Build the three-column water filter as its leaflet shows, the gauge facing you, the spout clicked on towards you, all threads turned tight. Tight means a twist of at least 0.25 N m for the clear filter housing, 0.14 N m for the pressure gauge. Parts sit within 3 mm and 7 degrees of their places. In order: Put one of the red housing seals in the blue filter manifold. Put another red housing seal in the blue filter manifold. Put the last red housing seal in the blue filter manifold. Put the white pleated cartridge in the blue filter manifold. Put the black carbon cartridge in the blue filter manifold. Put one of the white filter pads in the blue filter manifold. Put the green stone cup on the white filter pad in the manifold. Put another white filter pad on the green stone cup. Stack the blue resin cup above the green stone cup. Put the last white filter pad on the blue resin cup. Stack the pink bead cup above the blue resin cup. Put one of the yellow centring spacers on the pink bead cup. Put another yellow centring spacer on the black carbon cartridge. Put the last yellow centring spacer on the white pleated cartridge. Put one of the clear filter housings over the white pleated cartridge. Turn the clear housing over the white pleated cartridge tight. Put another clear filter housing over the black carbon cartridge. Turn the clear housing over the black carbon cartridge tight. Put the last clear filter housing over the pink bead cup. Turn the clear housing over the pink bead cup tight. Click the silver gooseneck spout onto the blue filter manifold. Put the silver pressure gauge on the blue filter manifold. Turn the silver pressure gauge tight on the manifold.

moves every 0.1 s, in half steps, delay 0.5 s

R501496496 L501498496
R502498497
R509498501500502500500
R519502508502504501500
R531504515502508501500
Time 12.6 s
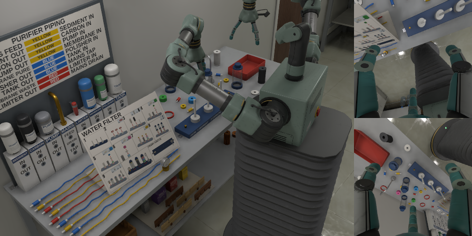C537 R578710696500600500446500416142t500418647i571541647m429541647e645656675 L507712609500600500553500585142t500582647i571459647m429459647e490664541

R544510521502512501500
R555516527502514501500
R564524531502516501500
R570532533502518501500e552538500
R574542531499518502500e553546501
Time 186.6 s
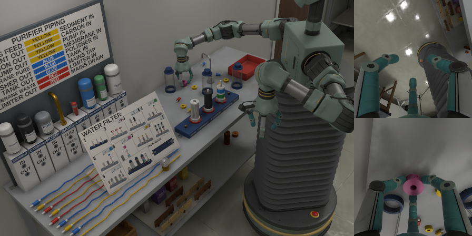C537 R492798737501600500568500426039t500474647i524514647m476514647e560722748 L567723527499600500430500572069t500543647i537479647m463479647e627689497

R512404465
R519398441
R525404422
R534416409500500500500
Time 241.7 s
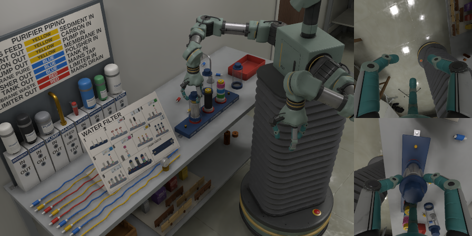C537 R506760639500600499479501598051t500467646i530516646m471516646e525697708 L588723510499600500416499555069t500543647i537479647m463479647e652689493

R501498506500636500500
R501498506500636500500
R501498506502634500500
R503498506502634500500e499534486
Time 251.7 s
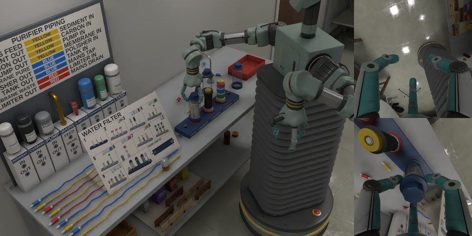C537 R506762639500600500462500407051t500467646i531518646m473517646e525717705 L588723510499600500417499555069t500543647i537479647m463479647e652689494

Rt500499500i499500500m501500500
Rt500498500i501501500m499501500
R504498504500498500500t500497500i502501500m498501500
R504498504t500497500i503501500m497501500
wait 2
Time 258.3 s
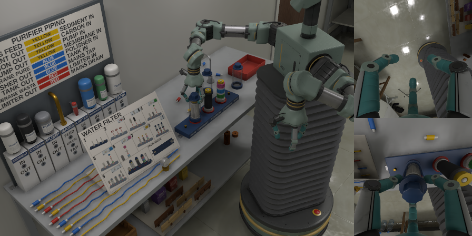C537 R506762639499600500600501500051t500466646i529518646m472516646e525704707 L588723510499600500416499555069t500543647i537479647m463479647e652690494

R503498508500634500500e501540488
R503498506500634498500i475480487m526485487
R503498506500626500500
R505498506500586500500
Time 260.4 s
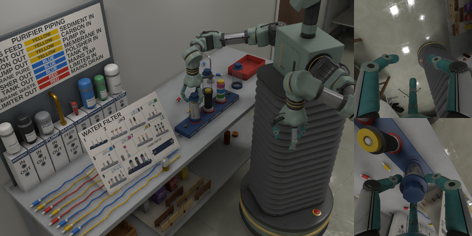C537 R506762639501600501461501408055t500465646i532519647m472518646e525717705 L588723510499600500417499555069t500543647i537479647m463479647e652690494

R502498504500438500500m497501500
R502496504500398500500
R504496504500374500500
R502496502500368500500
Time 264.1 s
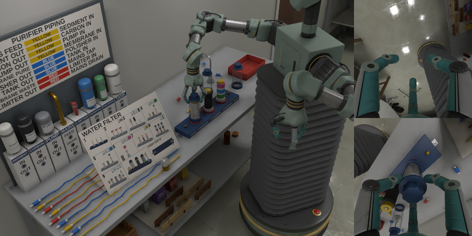C537 R506762639500600499412501548052t500465646i529517646m472517645e526690706 L588723510499600500416499555069t500543647i537479647m463479647e652689493

R502496502500634500500
R500496502500634500500
R500496504500634500500i477486490
R500496504500632502500
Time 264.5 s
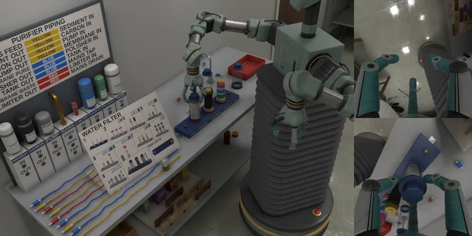C537 R506762639500600499424501565051t500465646i529517646m472517645e526691707 L588723510499600500417499555069t500543647i537479647m463479647e652689493

R500496504500632502500
R500496504500634502500
R500496504500634500500
R498496504500634500500
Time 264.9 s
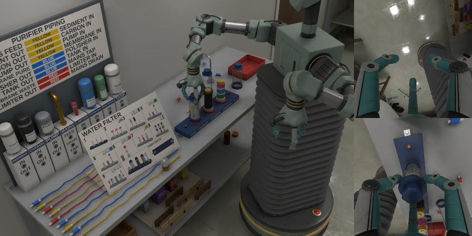C537 R506763639500600499507501600051t500465646i528517645m472516645e525695707 L588723510499600500417499555069t500543647i537479647m463479647e652689493

R498496504500632500500i479485490m523487490
R500496504500634502500
R500496504500634502500
R500496504500634500500e499534494
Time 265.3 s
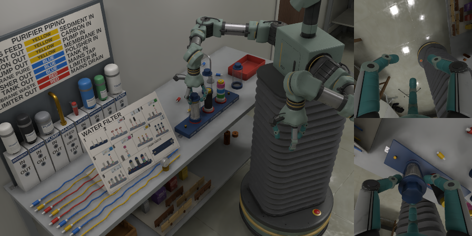C537 R506763639499600500572501570051t500465646i528517646m471516645e525699707 L588723510499600500416499555069t500543647i537479647m463479647e652689493

R499496506500632500500
R501496506500632500500
R501496506500610500500i479483490m523485490
R501496506500582500500
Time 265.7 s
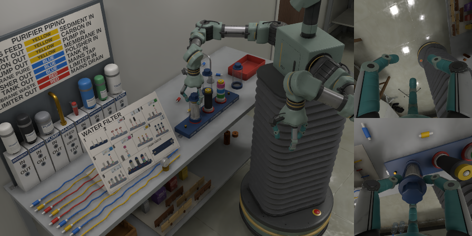C537 R506763639499600501599501483051t500466646i528517646m471517645e525704707 L588723510499600500416499555069t500543647i537479647m463479647e652689493

R501496506500554500500
R501496506502538500500
R503496506502528500500
R503496506500522500500
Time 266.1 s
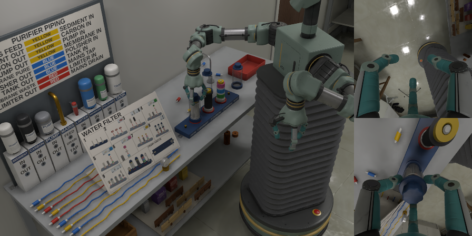C537 R506763639500600501562501422051t500466646i528518646m471517645e525709706 L588723510499600500417499555069t500543647i537479647m463479647e652689493

R503496506500520500500
R503496508500518500500i476485489m520483490
R503496506502518500500
R503496506500516500500
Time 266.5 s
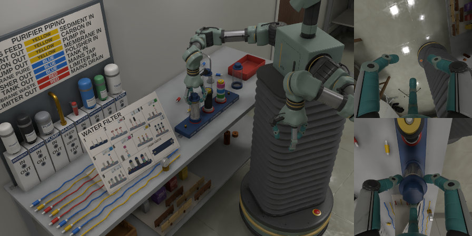C537 R506763639500600501523501403051t500466646i529517646m472518645e525712706 L588723510499600500417499555069t500543647i537479647m463479647e652689494

R503496506500514500500
R503496508500510500500
R505496506502508500500i474487489m518481490
R505496506502508500500
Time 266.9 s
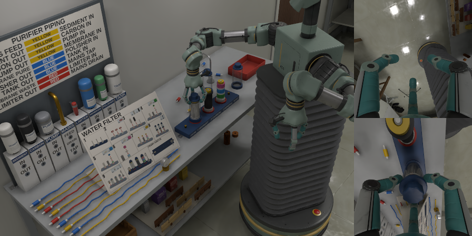C537 R506763639501600501511501401051t500466646i530516646m473519645e525713706 L588723510499600500416499555069t500543647i537479647m463479647e652689494

hold
R505496506500506500500t500518494m518479490
R505496506500508500500i473488489
R502498504500500500500
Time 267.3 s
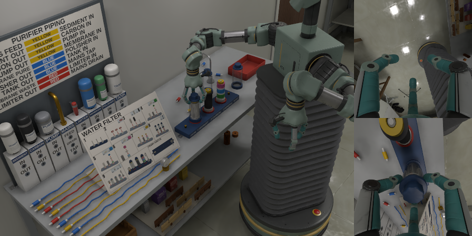C537 R506763639501600501503501400051t500467646i531516646m474519645e525714706 L588723510499600500417499555069t500543647i537479647m463479647e652689494

hold
hold
Ri473489488m517479489
hold
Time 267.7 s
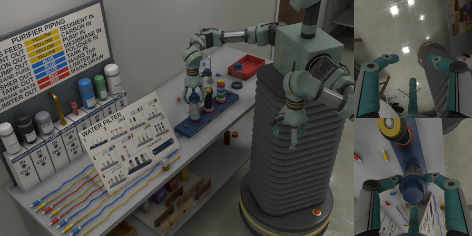C537 R506763639501600501500501400051t500466646i531516646m473519645e525714706 L588723510499600500417499555069t500543647i537479647m463479647e652689493

R502498504500500500500
hold
hold
hold
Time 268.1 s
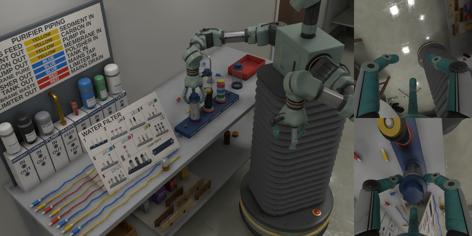C537 R506763639501600501502501400051t500466646i530516646m473518645e525714706 L588723510499600500417499555069t500543647i537479647m463479647e652689493

Rt500517494i476490490m518484491
Rt500508498i488496497m508492497
R502496504t500499500i500500501m499500500
Rt500498500i501501500m498500500
R502496504500502500500t500497500i502501500m497500500
Rt500496500i503502499m497500500
Rt500493500i507505499m492503500
Rt500493500i506505500m491503500
Rm493503501
Rt500497501
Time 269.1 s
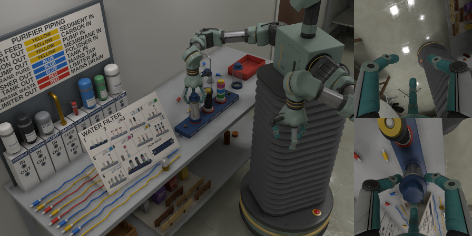C537 R506763639501600501502501400056t500464646i532517647m471520646e525714706 L588723510499600500417499555069t500543647i537479647m463479647e652689494

hold
hold
R502496502
R502482502
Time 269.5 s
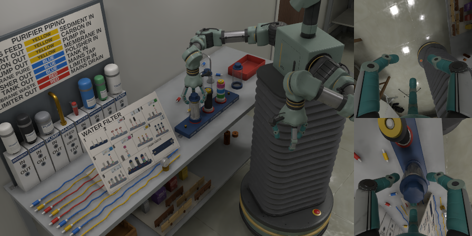C537 R506763639501600501501501400070t500457646i538521646m464522646e525714706 L588723510499600500417499555069t500543647i537479647m463479647e652689494

R502460502
R500442502500496500500
R498432498500488500500
R496436496500478500500
R495448494500466500500
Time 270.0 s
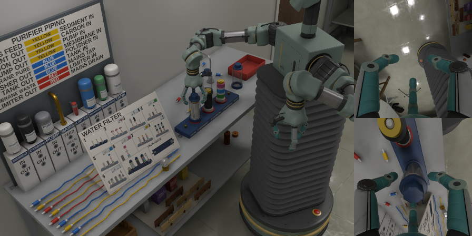C537 R506762639501600501501501400074t500455647i539522646m461523647e525713705 L588723510499600500416499555069t500543647i537479647m463479647e652690493

R493458493500450500500
R491460491500434500500
R489462489500428500500
R491466489500432500500
